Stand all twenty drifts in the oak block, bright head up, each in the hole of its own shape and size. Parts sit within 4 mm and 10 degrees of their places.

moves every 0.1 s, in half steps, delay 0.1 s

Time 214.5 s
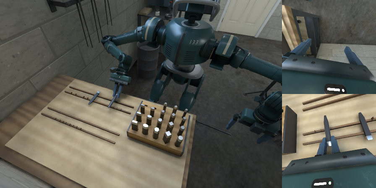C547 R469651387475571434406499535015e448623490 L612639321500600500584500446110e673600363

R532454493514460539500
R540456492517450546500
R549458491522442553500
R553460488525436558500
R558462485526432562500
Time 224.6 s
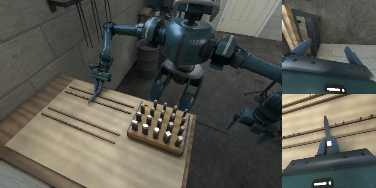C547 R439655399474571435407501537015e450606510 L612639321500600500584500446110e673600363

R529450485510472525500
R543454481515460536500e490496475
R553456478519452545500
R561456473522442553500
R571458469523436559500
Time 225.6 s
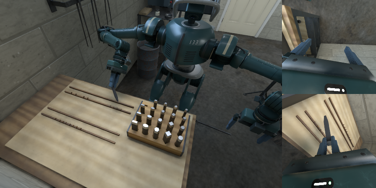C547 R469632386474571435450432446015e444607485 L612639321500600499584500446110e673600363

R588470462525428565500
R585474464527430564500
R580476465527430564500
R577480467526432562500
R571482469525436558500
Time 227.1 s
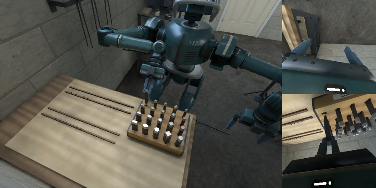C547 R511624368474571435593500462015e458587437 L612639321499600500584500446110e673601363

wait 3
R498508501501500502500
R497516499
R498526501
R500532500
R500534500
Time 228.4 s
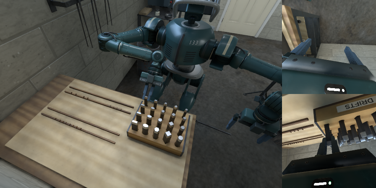C547 R511637368473571435593500462015e457594436 L612639321499600500584500446110e673601363

hold
hold
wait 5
R500498500500500500514
hold
hold
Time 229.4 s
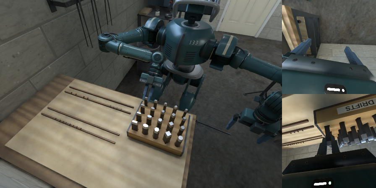C547 R511638368473571435593500462015e457594436 L612639321500600500584500446110e673601363

hold
hold
hold
R500494500
R499484503
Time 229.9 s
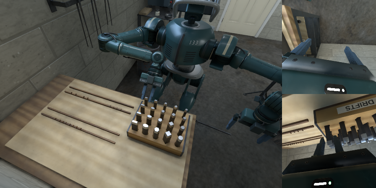C547 R511638368473571435593500462029e457594436 L612639321499600500584500446110e673601363

R502470506
R505456511
R509446520
R514442531
R518444544
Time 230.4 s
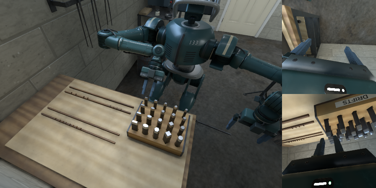C547 R512628371473571435593500462029e457589437 L612639321500600500584500446110e673601363

R522452553
R523462555
R523472552e510464500
R519480543e509456506
R513488530e507462507
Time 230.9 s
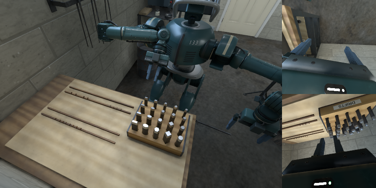C547 R518616385473571435593500463029e459579438 L612638321499600500584500446110e673601363

R507496517e504476507
hold
hold
R500500500
hold
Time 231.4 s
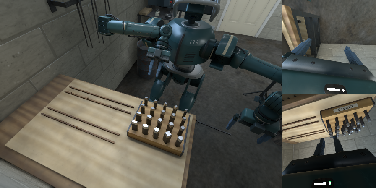C547 R519614389473571435593501462029e460574439 L612639321500600500584500446110e673600363

hold
hold
hold
hold
hold
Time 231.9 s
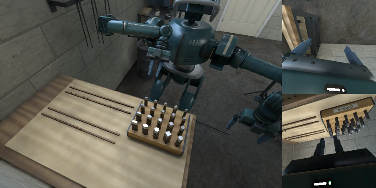C547 R519614389473571435593501462029e460574439 L612639321499600500584500446110e673600363

hold
hold
hold
hold
hold
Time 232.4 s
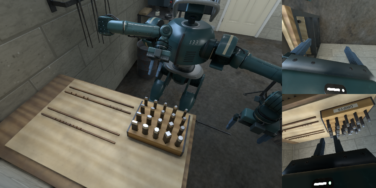C547 R519614389473571435593501462029e460574439 L612639321499600500584500446110e673600363

done
